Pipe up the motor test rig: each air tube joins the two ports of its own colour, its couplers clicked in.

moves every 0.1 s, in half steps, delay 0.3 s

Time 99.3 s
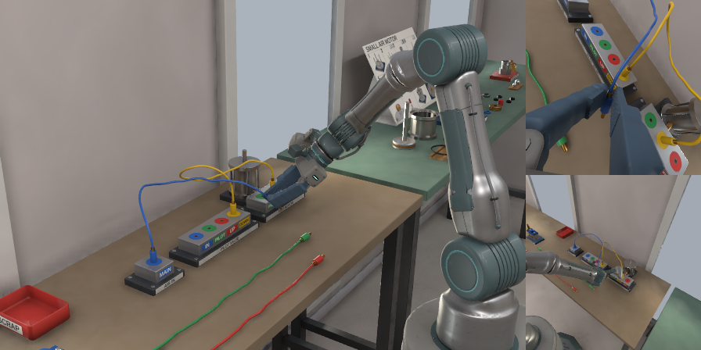C523 R497678636420560495485489598011e586575581

R421486440490528546500
R420490445499530538500
R416496451504530532500
R420502463509524523500
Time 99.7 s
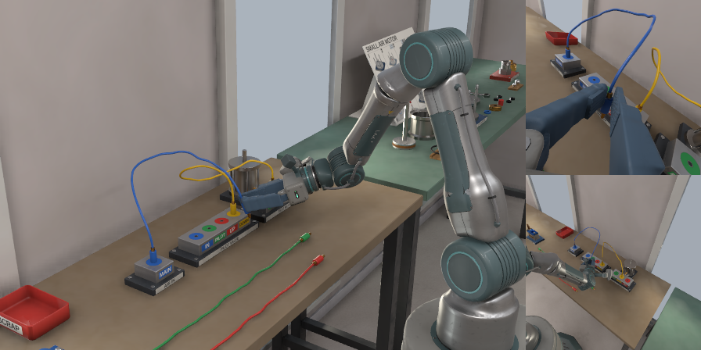C523 R481673623404527503504503600011e576578581

R428506478510518517500
R446504491508510511500
R465502499
R486498502500498502500
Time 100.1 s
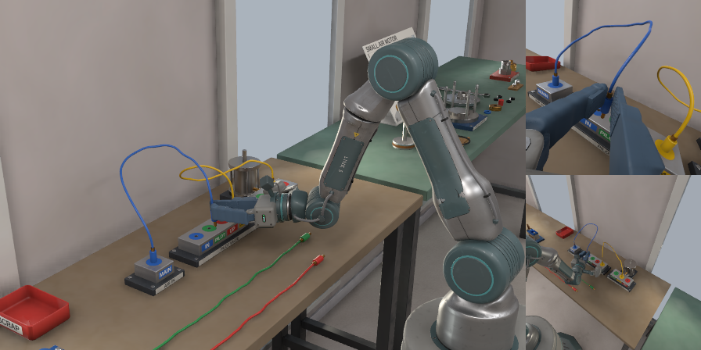C523 R465673615403507521521501598011e560584579

R498496500500498502500
hold
hold
hold
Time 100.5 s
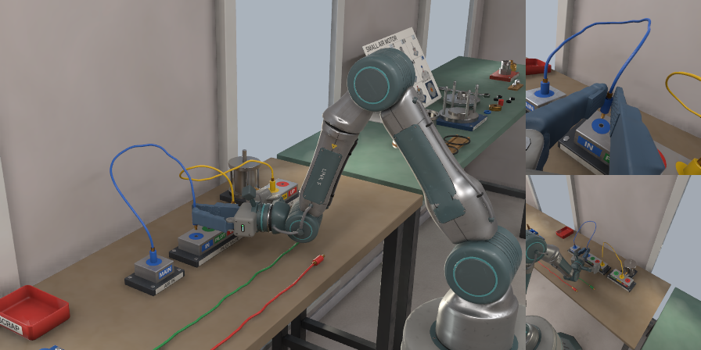C523 R458674615403503524524500597011e556586579

hold
R500506502
R501514504
R500520502
R502518500
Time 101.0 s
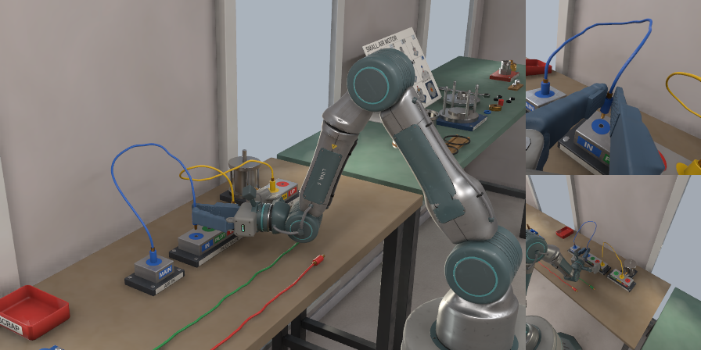C523 R458674614403503524524500597011e555587579

R502518498
R502518500
R502522498500500498500
R502528498
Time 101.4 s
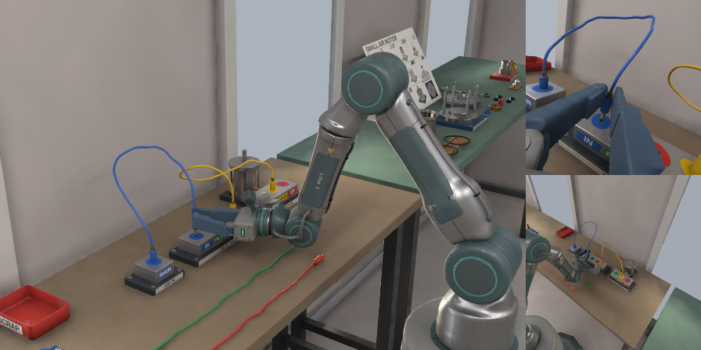C523 R458678615403503524524500597011e552590582

R500536498499500494500
R500538500
R500538500499500492500
R500532498
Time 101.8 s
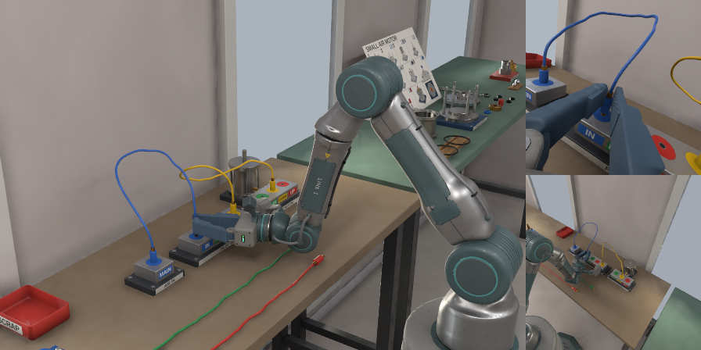C523 R458681615403502524524500597011e549592583

R500516498499500494500
R502506498499500496500
R502498500500500498500
R502492500
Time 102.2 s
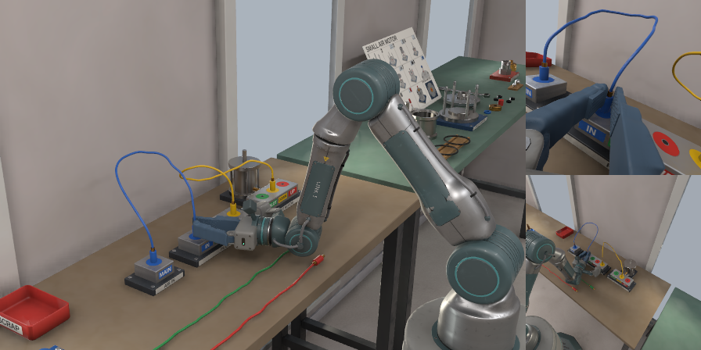C523 R458683615403502523523500597011e549593584

hold
hold
R504496497
hold
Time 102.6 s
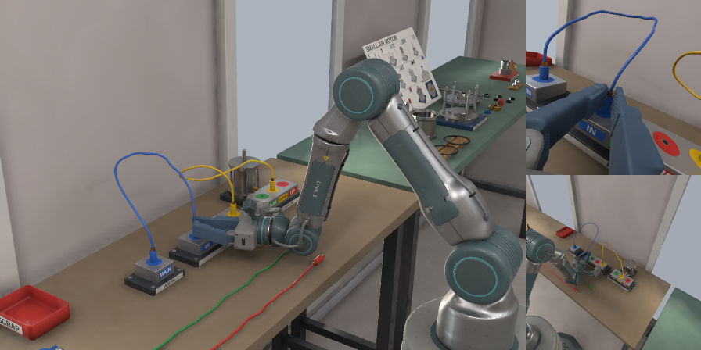C523 R458683615403503523523500597011e550592583

hold
hold
R504496497500500500510
hold
hold
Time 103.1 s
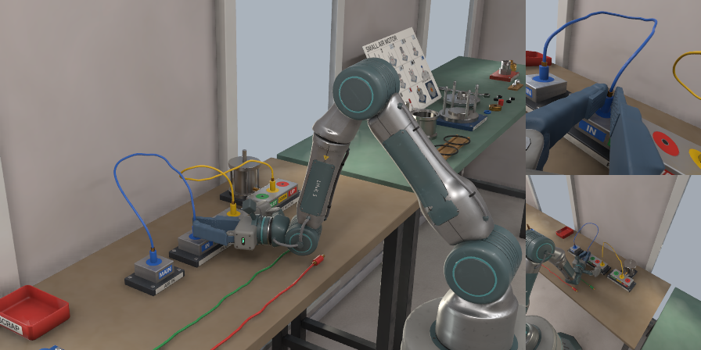C523 R458683615403503523523500597011e550592583

hold
hold
R512494496
R525488494500502498500
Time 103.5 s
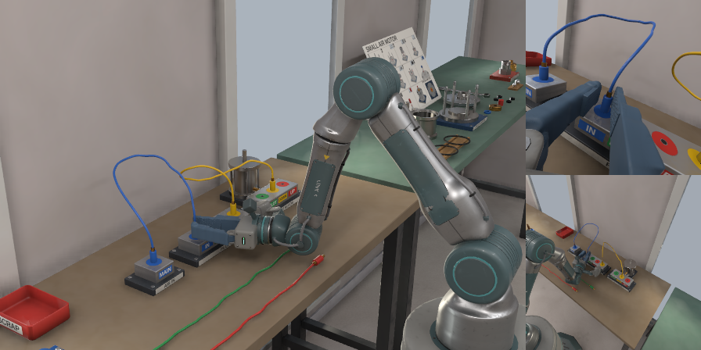C523 R459682615403503524524500597021e550592583

R549476491495496495500
R565466491493488493500
R578464495492476485500
R579472499493464477500
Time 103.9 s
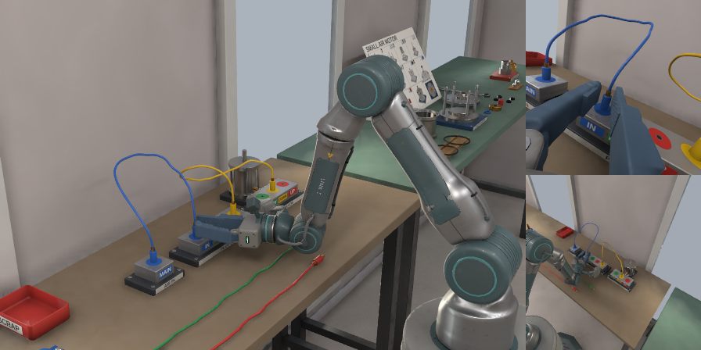C523 R463681614403505523523501597021e554589582

R577482503500458468500
R576490506507458463511
R576498508518460455500
R574504510529464449500
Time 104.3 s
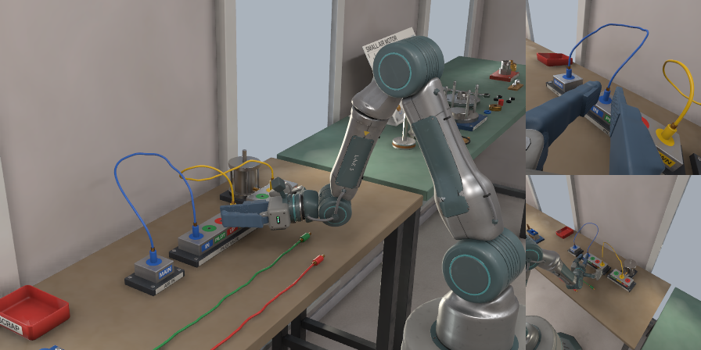C523 R479675614402519501502503600021e573579582

R573508514539468446500
R569510517543470446500
R567512519547472445500
R565514519551474446500
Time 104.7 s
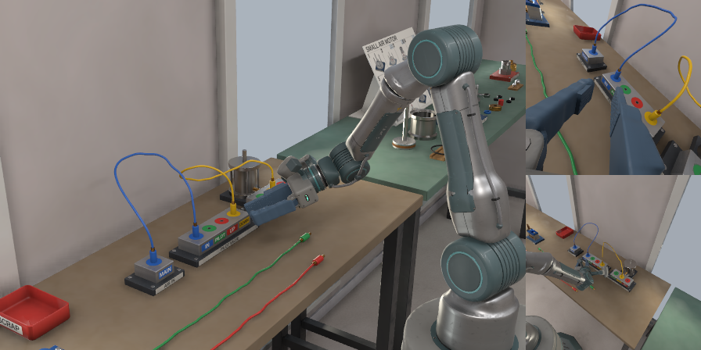C523 R493676616415550484476490596032e586573575

R563514519554476450500
R561516520556476452500
R560520522556476456500
R558524522557474460500
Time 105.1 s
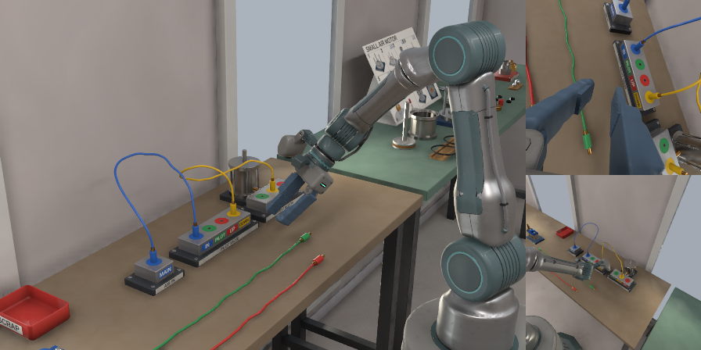C523 R507679620441581493452472583032e592570565

R551532519548474465500
R540542515534478471500
R523544509517488479500
R510536501504496487500
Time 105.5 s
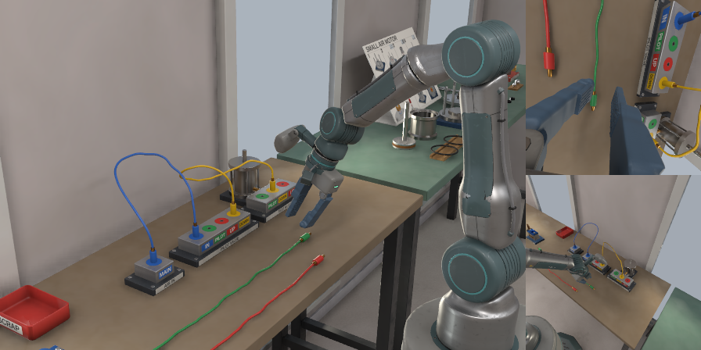C523 R518684625464592518430461560032e595569559

R504518497
R504506497498500498500
hold
hold
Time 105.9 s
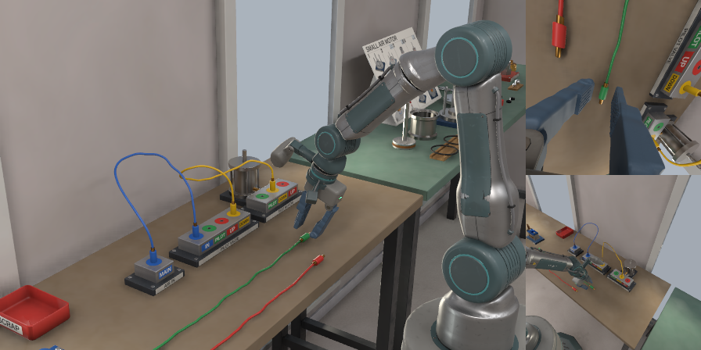C523 R521691626472594522423465553032e592570562

hold
R500512502500500500489
R499526504
R497532505
R497526505
